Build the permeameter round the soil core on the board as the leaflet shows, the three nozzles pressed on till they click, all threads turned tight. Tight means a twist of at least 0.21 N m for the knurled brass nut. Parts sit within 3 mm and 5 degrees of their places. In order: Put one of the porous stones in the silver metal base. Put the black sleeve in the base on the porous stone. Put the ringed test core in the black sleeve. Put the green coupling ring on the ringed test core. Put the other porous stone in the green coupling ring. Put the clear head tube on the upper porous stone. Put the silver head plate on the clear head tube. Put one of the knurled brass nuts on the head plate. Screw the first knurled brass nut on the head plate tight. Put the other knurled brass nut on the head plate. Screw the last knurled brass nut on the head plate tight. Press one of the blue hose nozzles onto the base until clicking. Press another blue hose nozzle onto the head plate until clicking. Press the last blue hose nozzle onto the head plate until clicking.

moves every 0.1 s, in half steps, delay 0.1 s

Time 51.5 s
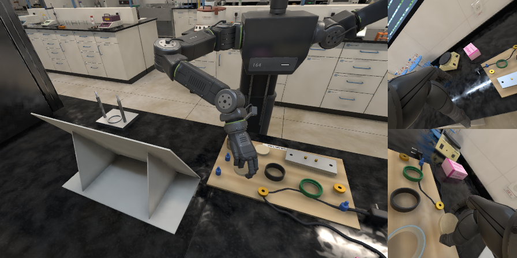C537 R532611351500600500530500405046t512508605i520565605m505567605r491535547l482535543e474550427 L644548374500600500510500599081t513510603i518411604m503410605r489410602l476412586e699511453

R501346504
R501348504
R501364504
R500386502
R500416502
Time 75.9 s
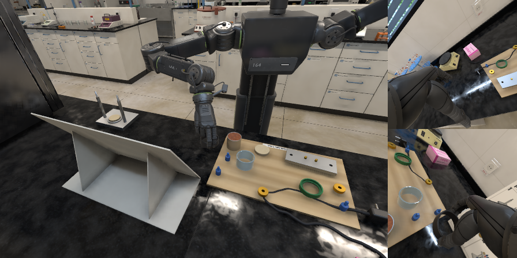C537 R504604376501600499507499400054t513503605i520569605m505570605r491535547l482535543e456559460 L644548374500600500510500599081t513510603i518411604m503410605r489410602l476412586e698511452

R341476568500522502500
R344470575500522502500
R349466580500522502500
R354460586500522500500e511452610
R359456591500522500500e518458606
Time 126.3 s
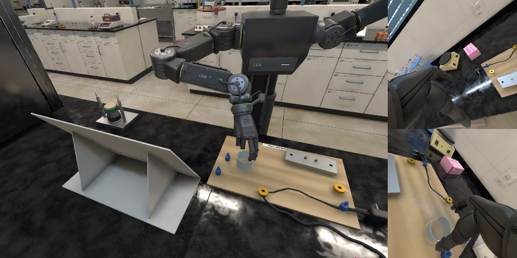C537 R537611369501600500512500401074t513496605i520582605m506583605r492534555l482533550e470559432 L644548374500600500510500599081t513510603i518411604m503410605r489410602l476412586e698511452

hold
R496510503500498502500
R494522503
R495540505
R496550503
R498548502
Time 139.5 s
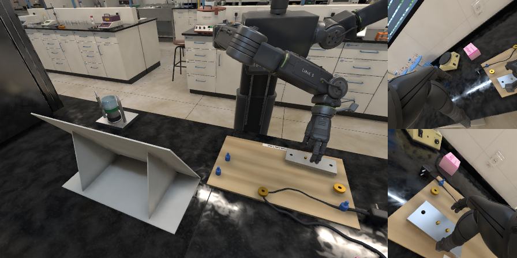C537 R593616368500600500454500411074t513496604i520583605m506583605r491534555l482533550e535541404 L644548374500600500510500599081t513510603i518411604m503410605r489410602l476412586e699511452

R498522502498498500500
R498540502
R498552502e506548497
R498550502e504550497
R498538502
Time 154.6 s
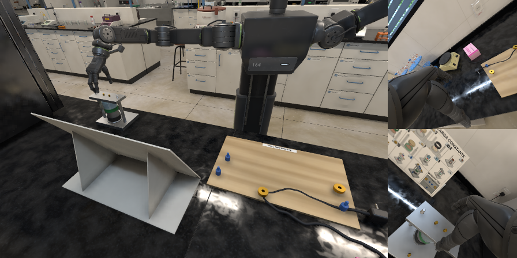C537 R400584444499600501463500407074t513496605i520582605m505583605r492534556l482533550e461554515 L644548374500600500510500599081t513510603i518411604m503410605r489410602l476412586e698511452

hold
hold
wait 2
Rm500499500
Rt500499500i498502500m499488499
Rt499496499i495504499m499465486
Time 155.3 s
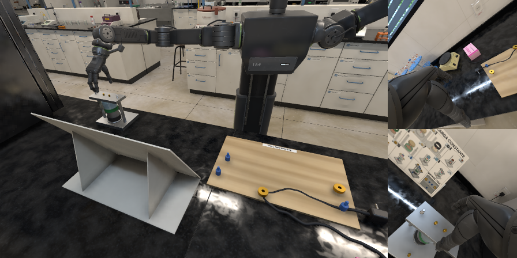C537 R400584444499600501463500407074t513496605i520583605m505582605r492534556l482533550e461555515 L644548374500600500510500599081t513510603i518411604m503410605r489410602l476412586e698511452

Rt500495499i494505499m500460470
Rt500495499i495504499m501469460
hold
hold
hold
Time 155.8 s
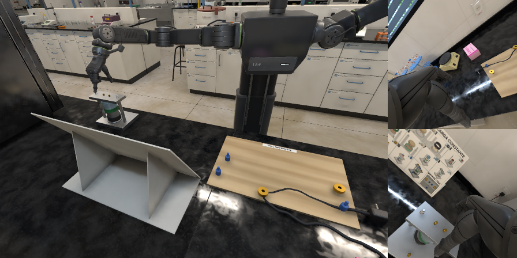C537 R400584444499600501463500407060t513490603i513589604m505537564r492534556l482533550e461555515 L644548374500600500510500599081t513510603i518411604m503410605r489410602l476412586e698511452

Rm500500499
R506490499t500505501i500495501
R515476491500498500500t500511501i500489501
R536474476t500512501i500488501e503482508
R567484454500496500500t500503501i500496501e504482510
R598506433500494500500t500513501i500490501m500500498r500500498l500500499e506486513
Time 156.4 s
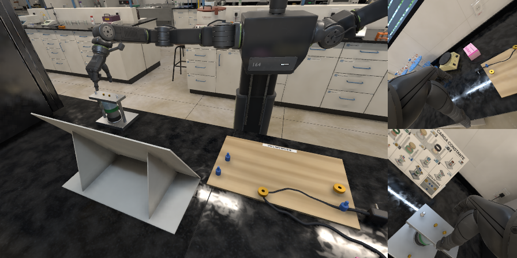C537 R402582443499600501464500407045t513499605i513577606m505536563r492534556l482533550e460554515 L644548374500600500510500599081t513510603i518411604m503410605r489410602l476412586e698511452

R620528417500492500500t500503500i500499499m500500499r499500500l500499500
R632546408500490500500t500500499m500500501l500500501
R638554403498490498500t500498499m500500501r500500501l500500501
R640558403498490498500t500503500i500497500
R640560403498490498500t501517499i501483499m500500498r500500498l500500498
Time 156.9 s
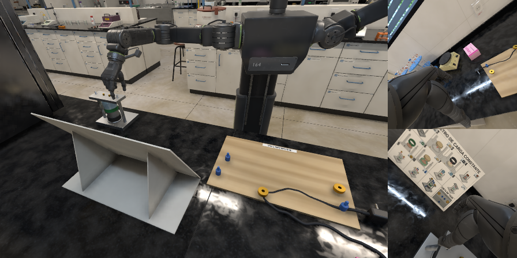C537 R423587427498600501468501405040t513503605i513575605m505536563r491534556l482533550e461551516 L644548374500600500510500599081t513510603i518411604m503410605r489410602l476412586e698511452

R640560403500488498500t500501500i500498500m500501500r500500499l500500499e474496442
R642560403500488498500i499504500m500500501r500500501e471502426 Le502504500
R642556403498488498500i499509500m500500501r500500501l500500501
R642552403498488498500
R642548403498488498500
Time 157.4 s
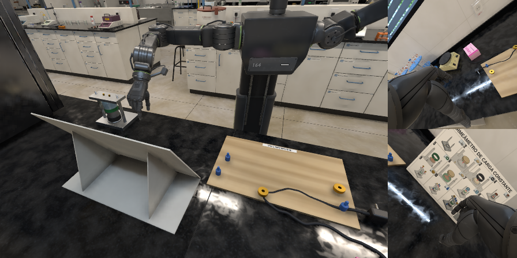C537 R451599407499600501475501403035t513507605i513572606m505537563r492534556l482533550e456550504 L644548374500600500510500599081t513510603i518411604m503410605r489410602l476412586e698512452

R643544400498488498500
R643538400498490498500t500499500
R645532400498490498500
R643526400498490498500e513506339
R645520398498488500500e529508337
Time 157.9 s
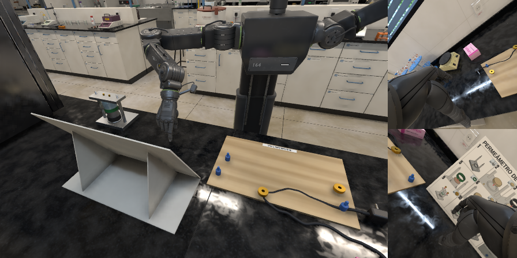C537 R479608387499600501482501402038t513505605i513574605m505537563r492534556l482533550e452551478 L644548374500600500510500599081t513510603i518411604m503410605r489410602l476412586e699512452

R645514398498488500500
R645512398498490500500
R645512398498490500500
R645512398498490500500e585514354
R645512398e600512359
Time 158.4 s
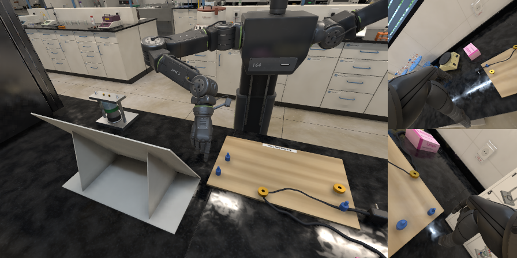C537 R507612366499600501490501401038t513505605i513574605m505537563r492534556l482533550e461553446 L644548374500600500510500599081t513510603i518411604m503410605r489410602l476412586e699512452

R643510399498494498500e612514369
R636510404498494498500e613512387
R621510414
R598510433498496500500
R571510451
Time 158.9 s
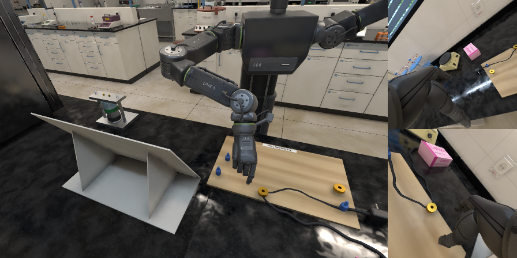C537 R535615346500600501494501400038t513505605i513574605m505537563r492534556l482533550e481556420 L644548374500600500510500599081t513510603i518411604m503410605r489410602l476412586e699512452

R544508470
R520506484
hold
hold
hold
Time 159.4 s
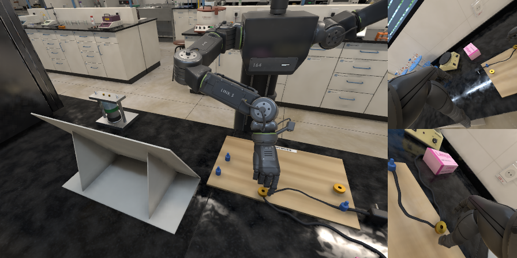C537 R545616339499600501495500400038t513505605i513574605m505537563r492534556l482533550e491558414 L644548374500600500510500599081t513510603i518411604m503410605r489410602l476412586e699512452

hold
hold
hold
R494498503
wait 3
R498500502
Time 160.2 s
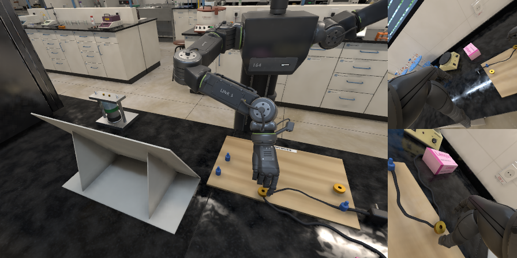C537 R544616339500600500495500400038t513505605i513574605m505537563r492534556l482533550e491558414 L644548374500600500510500599081t513510603i518411604m503410605r489410602l476412586e699512452

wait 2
R498510502t500503500i500495500
R498522502500500498500
R496538503t500503500i500495500
R498550502t500503500i500495500
R499546504t500503500i500495500
